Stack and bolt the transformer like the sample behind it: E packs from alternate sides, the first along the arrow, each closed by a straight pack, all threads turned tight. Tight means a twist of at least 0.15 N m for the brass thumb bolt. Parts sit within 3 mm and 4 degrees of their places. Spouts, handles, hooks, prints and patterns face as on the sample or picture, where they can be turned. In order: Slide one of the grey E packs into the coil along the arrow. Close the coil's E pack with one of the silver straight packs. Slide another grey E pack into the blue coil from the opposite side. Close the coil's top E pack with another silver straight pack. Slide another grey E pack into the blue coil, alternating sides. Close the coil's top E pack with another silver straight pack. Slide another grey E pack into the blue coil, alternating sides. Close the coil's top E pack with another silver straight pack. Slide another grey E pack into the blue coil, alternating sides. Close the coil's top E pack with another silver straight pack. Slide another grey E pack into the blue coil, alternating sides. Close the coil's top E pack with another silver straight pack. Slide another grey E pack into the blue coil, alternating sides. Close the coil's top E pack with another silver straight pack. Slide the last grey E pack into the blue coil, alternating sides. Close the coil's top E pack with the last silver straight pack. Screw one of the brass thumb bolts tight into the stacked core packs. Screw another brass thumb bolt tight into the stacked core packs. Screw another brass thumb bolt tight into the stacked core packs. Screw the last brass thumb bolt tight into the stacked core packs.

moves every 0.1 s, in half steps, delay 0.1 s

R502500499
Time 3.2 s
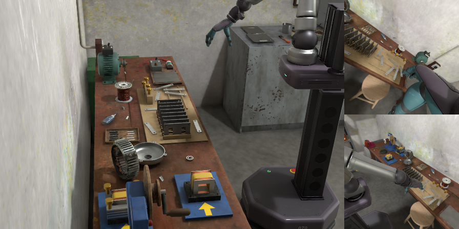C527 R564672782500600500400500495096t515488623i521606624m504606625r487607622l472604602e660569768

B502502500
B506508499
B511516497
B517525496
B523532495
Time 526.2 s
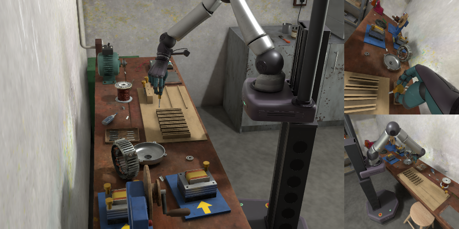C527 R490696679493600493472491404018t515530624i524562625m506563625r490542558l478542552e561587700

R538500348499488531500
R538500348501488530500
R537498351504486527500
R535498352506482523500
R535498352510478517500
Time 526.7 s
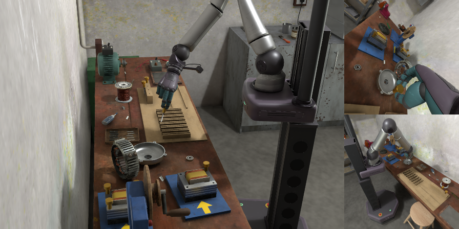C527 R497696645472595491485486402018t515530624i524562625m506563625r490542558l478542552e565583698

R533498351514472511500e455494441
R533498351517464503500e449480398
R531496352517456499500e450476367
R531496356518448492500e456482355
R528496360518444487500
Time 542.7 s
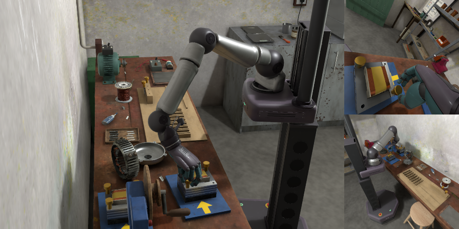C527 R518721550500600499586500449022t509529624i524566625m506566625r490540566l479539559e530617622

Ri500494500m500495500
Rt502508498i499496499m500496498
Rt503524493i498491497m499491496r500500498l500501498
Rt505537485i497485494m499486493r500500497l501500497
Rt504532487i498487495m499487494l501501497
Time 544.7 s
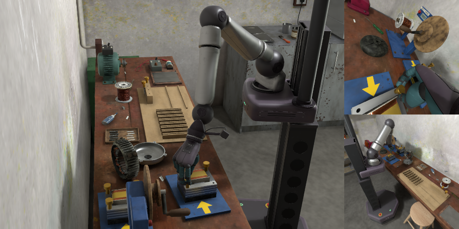C527 R518721550501600500442500419011t502534622i524557624m509564625r490543556l478542551e539598628

R497496508501542502500t524536482m495478489
R496496506501536502500t525536481i497488494m495477488
R502498504500496500500
Rt526535481i496485493m503481490
Rt525535481m498479489
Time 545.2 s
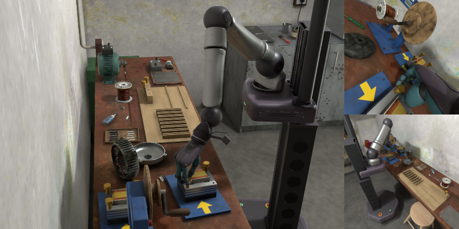C527 R518721551501600499427500432011t506535622i525559624m508563625r490543556l478542551e542597623

R505498497500496500500t523535481i495482492
hold
Rt516528489i496486495m499484493
Rt507510498i498496499m500495498
Rt500499500i500501500m500501500
R504498500t501497500i500504500m501503500
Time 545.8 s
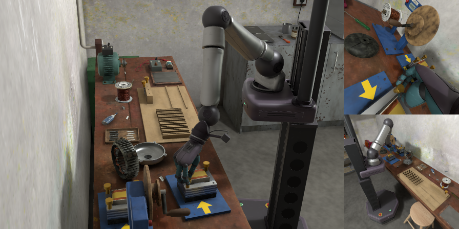C527 R518721551501600499430500429012t505534623i525559625m505563625r490543556l478542551e541597624

Rt502495500i500506500m501505500
Rt507486501i501514500m501513500r500498504l501498502
Rt509486501i499510501m500513500r500499503l500499503
Rt507492501m500505500r500498507l501498506
Rt505497500i498501500m500498500r500499504l500500504
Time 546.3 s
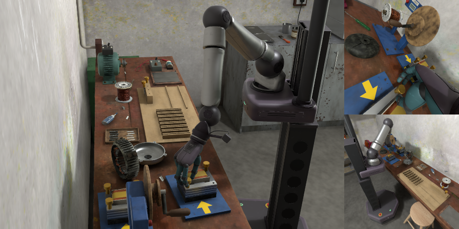C527 R519721550501600499430500429038t511522624i526572625m507576625r490541558l478540553e542597624

Rt503500501m500496500l500500502
Rr500500502l500500502
Rt500502500
Rt500502500r500500502
Rr500500502l501500501
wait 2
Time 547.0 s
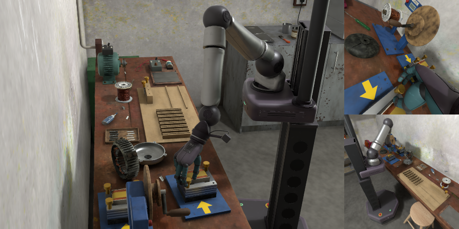C527 R519721551501600499429500429039t515520625i524573625m506573625r490540565l479540559e542597624

R501484502i500501500m500501500l500499501
R501466506
R496442530498502501500t500499500
R491430561498506501500e533440557
R480444604496510500500
R471470634493510499500
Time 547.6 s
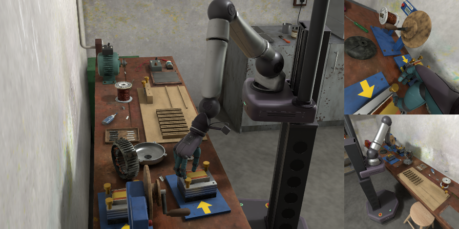C527 R517713555501600499428500430039t515520625i524574625m506574625r490540566l479539560e546590628

R468492651490512498500
R468498656490512498500
R469498657490514498500e484512661
R469498657490514498500
R466500656492516497500
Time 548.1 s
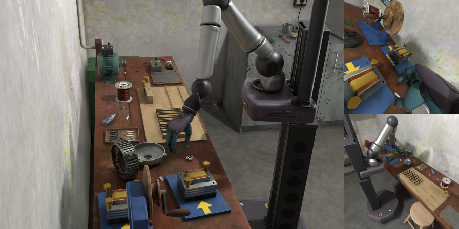C527 R510709586501600492422496437040t515520625i524574625m506574625r490540566l479539560e543587660

R466500656496518495500
R467500654500518496500
R468498651504518494500
R467498649508520494500
R466500647511522495500
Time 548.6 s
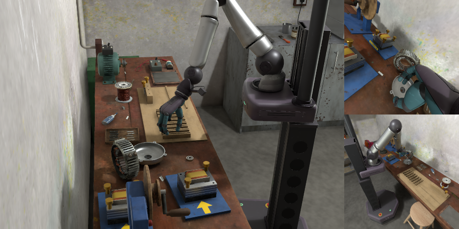C527 R502709620503599489415497448040t515519625i524574625m506574625r490540566l479539560e550588688

R467500645515522495500
R467500645520522495500
R467498643524524495500
R468498640525524497500
R468498640526524499500
